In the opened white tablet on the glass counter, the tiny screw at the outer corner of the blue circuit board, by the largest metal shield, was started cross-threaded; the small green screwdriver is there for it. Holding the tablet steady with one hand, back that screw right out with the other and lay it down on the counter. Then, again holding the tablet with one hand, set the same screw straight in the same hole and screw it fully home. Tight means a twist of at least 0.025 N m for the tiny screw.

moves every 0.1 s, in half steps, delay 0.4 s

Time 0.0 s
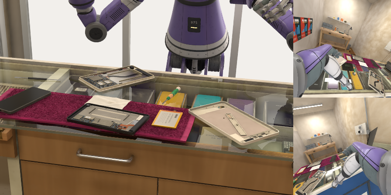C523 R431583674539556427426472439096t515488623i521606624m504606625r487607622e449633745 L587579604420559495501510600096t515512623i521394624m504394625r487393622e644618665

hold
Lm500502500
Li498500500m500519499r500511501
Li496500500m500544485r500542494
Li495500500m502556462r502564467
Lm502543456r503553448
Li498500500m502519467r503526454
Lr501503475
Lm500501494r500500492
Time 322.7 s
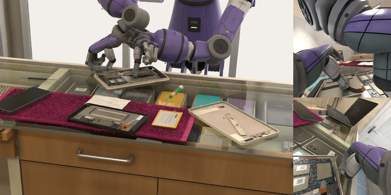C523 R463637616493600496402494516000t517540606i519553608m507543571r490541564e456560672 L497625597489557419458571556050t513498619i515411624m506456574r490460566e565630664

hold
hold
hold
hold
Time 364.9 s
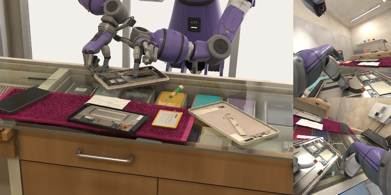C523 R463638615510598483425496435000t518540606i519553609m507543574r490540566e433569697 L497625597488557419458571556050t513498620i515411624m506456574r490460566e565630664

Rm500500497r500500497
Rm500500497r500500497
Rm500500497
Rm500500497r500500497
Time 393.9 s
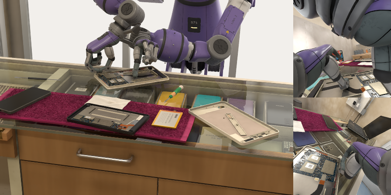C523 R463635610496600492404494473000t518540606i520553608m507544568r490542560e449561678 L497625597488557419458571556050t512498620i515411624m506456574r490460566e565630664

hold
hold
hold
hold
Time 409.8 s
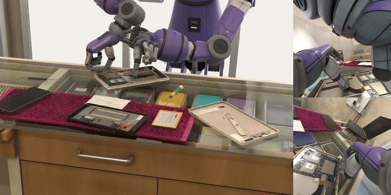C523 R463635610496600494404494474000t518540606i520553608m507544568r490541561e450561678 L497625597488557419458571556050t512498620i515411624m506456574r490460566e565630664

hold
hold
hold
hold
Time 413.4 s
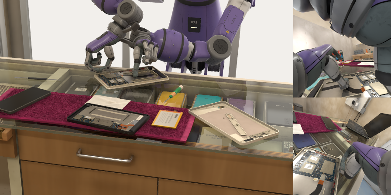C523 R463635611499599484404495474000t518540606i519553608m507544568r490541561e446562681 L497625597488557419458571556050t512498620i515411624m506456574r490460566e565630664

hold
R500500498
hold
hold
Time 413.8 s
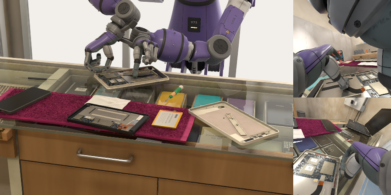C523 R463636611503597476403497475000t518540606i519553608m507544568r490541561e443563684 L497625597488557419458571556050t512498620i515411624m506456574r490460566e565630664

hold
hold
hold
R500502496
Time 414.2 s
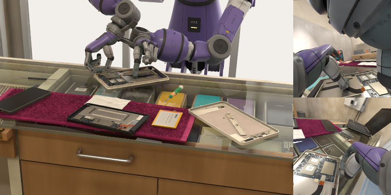C523 R463636610503597476403497475000t518540606i519553608m507543568r490541561e443563684 L497625597488557419458571556050t512498620i515411624m506456574r490460566e565630664

hold
hold
R500500500
hold
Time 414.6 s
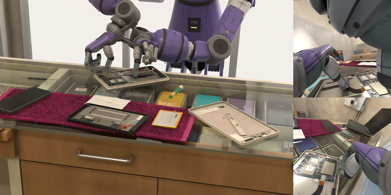C523 R463636610503597476403497475000t518540606i519553608m507544568r490541561e443563684 L497625597488557419458571556050t512498620i515411624m506456574r490460566e565630664

hold
hold
hold
R500502498
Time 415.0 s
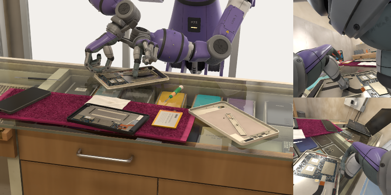C523 R464636610503597476403497475000t518540606i519553608m507543568r490541561e443564684 L497625597488557419458571556050t512498620i515411624m506456574r490460566e565630664

hold
hold
R500500498
hold
hold
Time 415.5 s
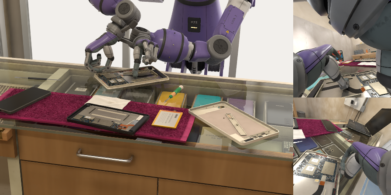C523 R464636610503597476403496475000t518540606i519553608m507544568r490541561e443564684 L497625597488557419458571556050t512498620i515411624m506456574r490460566e565630664

hold
R500502498
hold
hold
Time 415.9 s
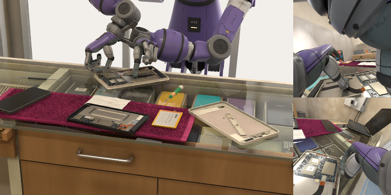C523 R464636610503597476403497475000t518540606i519553608m507544568r490541561e443564684 L497625597488557419458571556050t512498620i515411624m506456574r490460566e565630664

hold
hold
hold
hold
R500502498
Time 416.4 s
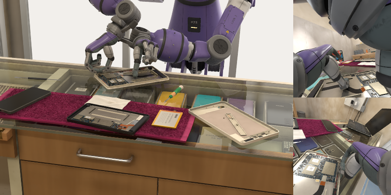C523 R464636610503597476403496475000t518540606i519553608m507544568r490541561e443564683 L497625597488557419458571556050t512498620i515411624m506456574r490460566e565630664

hold
hold
hold
hold
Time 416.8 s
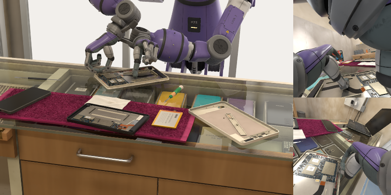C523 R464636610503597476403497475000t518540606i519553608m507544568r490541561e443564683 L497625597488557419458571556050t512498620i515411624m506456574r490460566e565630664

hold
hold
hold
R500500496
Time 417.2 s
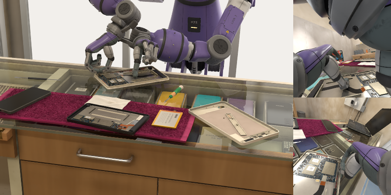C523 R464636610503597476403497475000t518540606i519553608m507544568r490541561e444564683 L497625597488557419458571556050t512498620i515411624m506456574r490460566e565630664

hold
R500502498
hold
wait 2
R498502502
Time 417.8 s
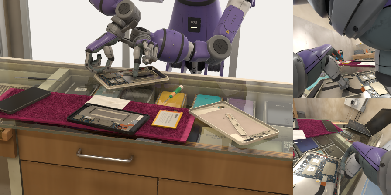C523 R464636609503597476403497475000t518540606i519553608m507544568r490541561e444564683 L497625597488557419458571556050t512498620i515411624m506456574r490460566e565630664

R498502504
R498500504
R498500504
R496498504
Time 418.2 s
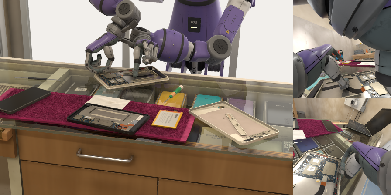C523 R464636609503597476403497475000t518540606i519553608m507544568r490541561e444564683 L497625597488557419458571556050t512498620i515411624m506456574r490460566e565630664

hold
hold
hold
R500498498
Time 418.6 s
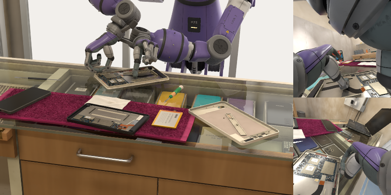C523 R464636610503597476403497475000t518540606i519553608m507544568r490541561e443564684 L497625597488557419458571556050t512498620i515411624m506456574r490460566e565630664

R502496500502498500500
R502492500504498500500
R504488502506498502500
R506484504508498502500
R506482504510498500500e508484496
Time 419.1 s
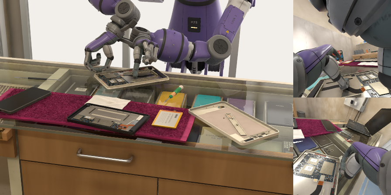C523 R463635611503597476403497475000t518540606i519553608m507544568r490541561e443564684 L497625597488557419458571556050t512498620i515411624m506456574r490460566e565630664

R506478504512498500500e510478496
R506476504512498502500
R508474506512496502500
R510474506512496502500
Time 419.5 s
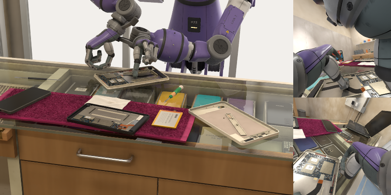C523 R464633612502598479404497473000t518540606i519553608m507544568r490541561e443562684 L497625597488557419458571556050t512498620i515411624m506456574r490460566e565630664

R510474506514496502500
R508472506514496502500
R508470506514496502500
R508474506514496502500 Lt496510498
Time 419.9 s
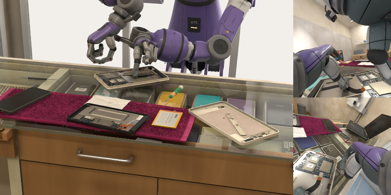C523 R466628613502599488404498471000t518540606i519553608m507544568r490541561e445558684 L497625597488557419458571556050t512498620i515411624m506456574r490460566e565630664

R510476504512496502500
R508474504512496502500
R506478504512496502500 Lt495510498
R506480504510498502500
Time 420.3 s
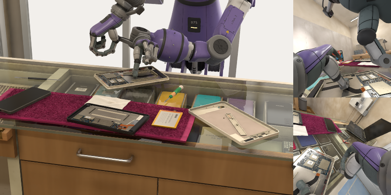C523 R467622615501600497405500468000t518540606i519553608m507544568r490541561e447555683 L497625597488557419458571556050t512498620i515411624m506456574r490460566e565630664

R506482504508498502500
R504486504506498502500
R502492502506498500500e508488498
R502496500
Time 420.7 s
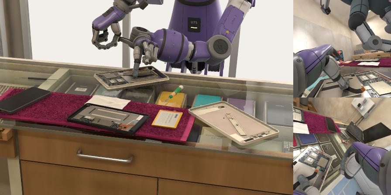C523 R469616617499600506406502465000t518540606i519553608m507544568r490541561e449552682 L497625597488557419458571556050t512498620i515411624m506456574r490460566e565630664

hold
hold
hold
hold
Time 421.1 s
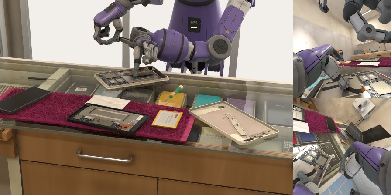C523 R470613618498599511407502464000t518540606i519553608m507544568r490541561e450550681 L497625597488557419458571556050t512498620i515411624m506456574r490460566e565630664

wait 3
R498502498
R498506498498500500500
R496510496496502500500
R494514494496502500500 Lt496510498
R494520494496502500500 Lt495510498
R492524494494504500500
R490526492492504502500
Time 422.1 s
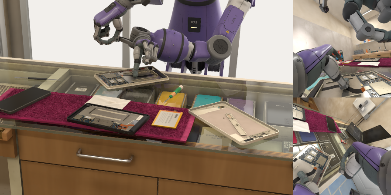C523 R470613618498599511407503464000t518540606i519553608m507544568r490541561e451550681 L497625597488557419458571556050t512498620i515411624m506456574r490460566e565630664

R490526490492504500500
R490530490492504500500
R490530492492504500500 Lt496510498
R490530492490504502500
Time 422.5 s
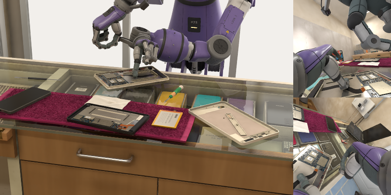C523 R469617616499600508406501466000t518540606i519553608m507543568r490541561e450552681 L497625597488557419458571556050t512498620i515411624m506456574r490460566e565630664

R490530490490504500500
R490528490492504500500 Lt495510498
R490530490492502500500
R492528492492502502500e500506498
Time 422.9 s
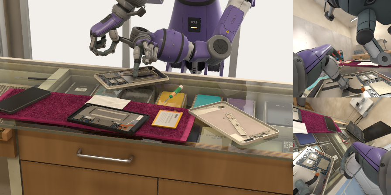C523 R467623614498600502405499469000t518540606i519553608m507544568r490541561e449555681 L497625597488557419458571556050t512498620i515411624m506456574r490460566e565630664

R492524494492502500500
R494518494494502500500
R494518494496502500500
R496514494496502500500
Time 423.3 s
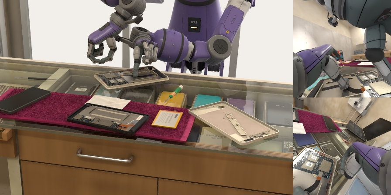C523 R465629612498600496404497471000t518540606i519553608m507544568r490541561e448559680 L497625597488557419458571556050t512498620i515411624m506456574r490460566e565630664

R496508496
R498506496
R500506496
R502506496
